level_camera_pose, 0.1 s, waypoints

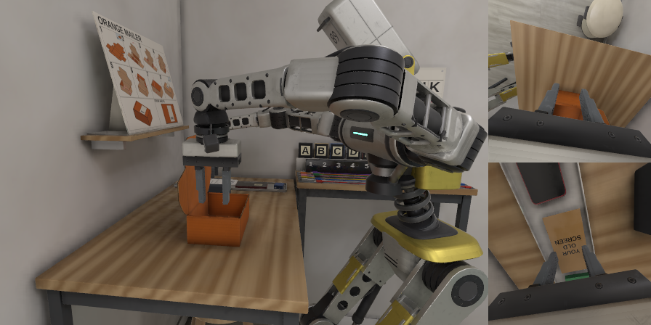R -130 290 1303, 0 100 0, -18 0 -98, 46. L -62 187 612, 1 100 9, -99 0 14, 40. Base. Camera 349, 0 18 98, 100 -1 0
R467573576500600500482500402046 L485547403501600509401500514040 B500500500

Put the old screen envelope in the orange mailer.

R467579576500600500482500402047
